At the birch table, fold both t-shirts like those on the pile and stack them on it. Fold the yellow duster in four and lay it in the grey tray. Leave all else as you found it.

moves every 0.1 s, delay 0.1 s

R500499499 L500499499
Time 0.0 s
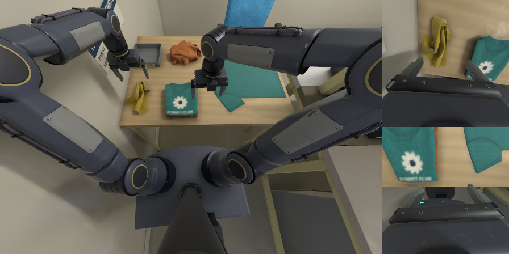C568 R518617334500600500599500510110e569529281 L434618359500600500599500511110e424536285 E494568

E490493
E466474
E433448
E399422
E375404
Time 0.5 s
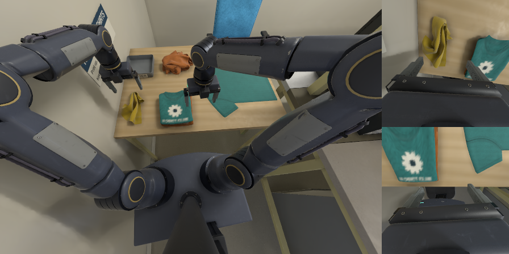C563 R508618334500600500598500521110e564531287 L422620350500600500598500522110e419537275 E488563

E366397
E375404
E400423
E436451
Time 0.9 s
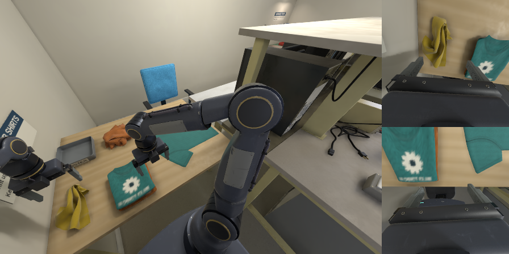C538 R451628315500600500570500571110e524540306 L370629281500600500570500572110e410546217 E454537

hold
hold
R501500500
hold
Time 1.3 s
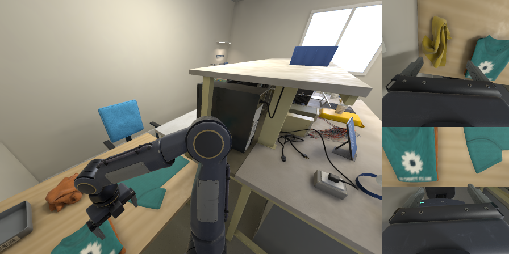C530 R438630305500600500558500582110e511543308 L364632258500600500557500582110e412549201 E445530

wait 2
E501500
E515508
E543524
E579544
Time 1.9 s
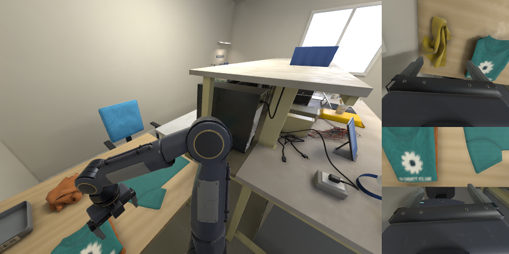C531 R440630306500600500560500580110e512543308 L364631261500600500559500581110e412549203 E446531

E610562
E630573
E634575
E622568
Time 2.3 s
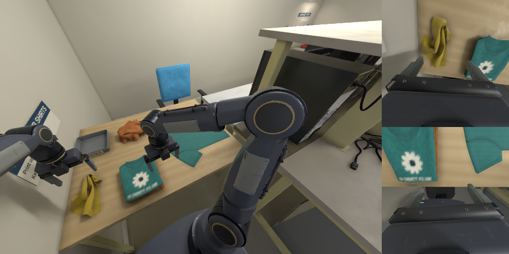C545 R480625327500600500588500547110e546537298 L392626318500600500588500548110e411543246 E472545

E595553
E559533
hold
hold
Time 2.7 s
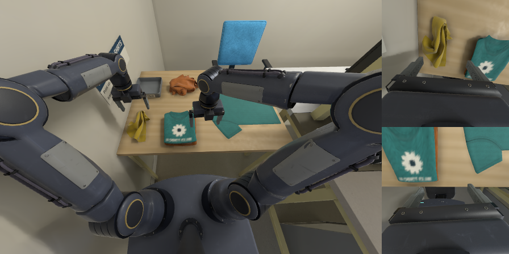C558 R518620331500600500599500511110e569532279 L434621356500600500599500511110e424539282 E494557

hold
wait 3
R500500499 L500500499
R500505499e500506500 L500505499e500506501
R500514499e500514500 L500514499e500515501
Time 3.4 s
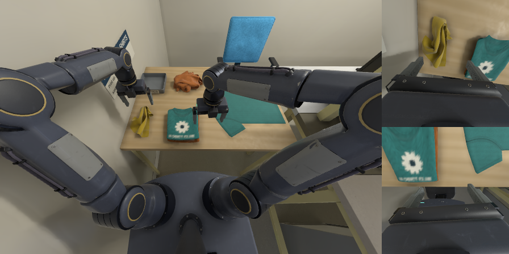C558 R520620331500600500600500509110e570532277 L437621357500600500600500509110e425539283 E495558

R500521499e500521501 L501521499e500521501
R500523499e500522501 L501523499e500522501
R501522499e500522501 L500522499e500522501
R500517499e500521499 L500517499e500521500
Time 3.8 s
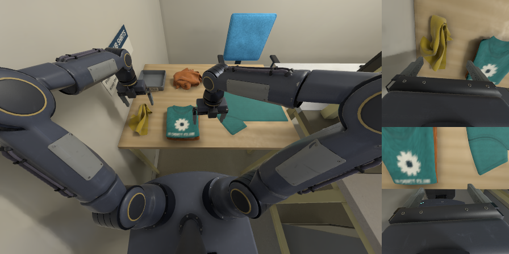C558 R520621331500600500600500509110e570532278 L437622357500600500600500509110e425539284 E495558

R500508499e500512499 L500507499
hold
hold
hold
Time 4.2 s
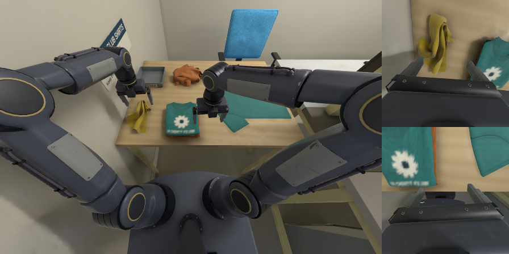C558 R520620331500600500600500509110e570532277 L437621357500600500600500509110e425539283 E495558

hold
hold
R500499499 B503493493
B507480481
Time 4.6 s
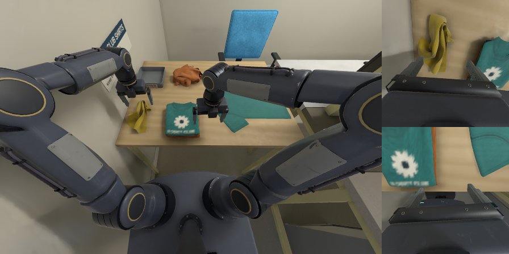C558 R521620331500600500600500509110e570532277 L437621357500600500600500509110e425539283 E495558

B513465466
B516453455
B518446448
B519444445
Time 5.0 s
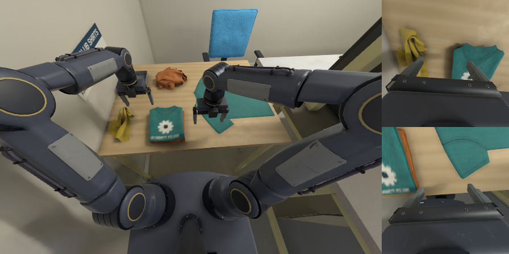C558 R521620331500600500600500508110e567532277 L437621357500600500600500509110e422539281 E495558

B518447448
B516455456
B511468469
B506484483
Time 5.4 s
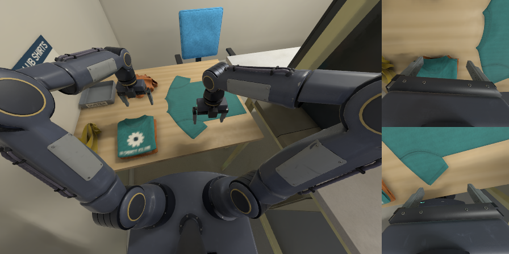C558 R520620330500600500600500509110e567532277 L436621357500600500600500509110e422539281 E495558

hold
hold
hold
hold
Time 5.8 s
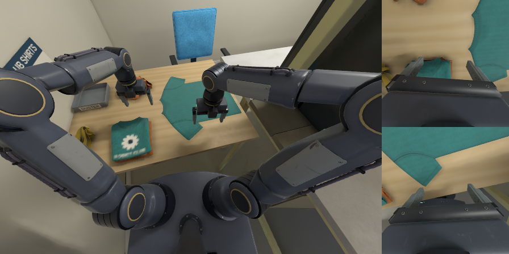C558 R520620330500600500600500509110e570532277 L437621357500600500600500509110e425539283 E495558

hold
hold
hold
B503495500
B511484500
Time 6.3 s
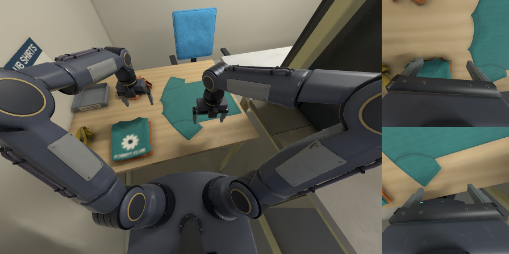C558 R520620331500600500600500509110e570532277 L437621357500600500600500509110e425539283 E495558

B520470500
B526462500
B526462500
B521469500
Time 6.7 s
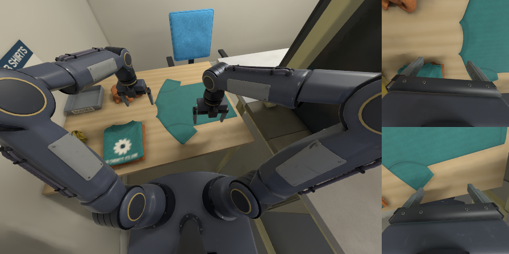C558 R521620331500600500600500508110e570532277 L437621357500600500600500509110e425539284 E495558

B513481500
hold
hold
hold
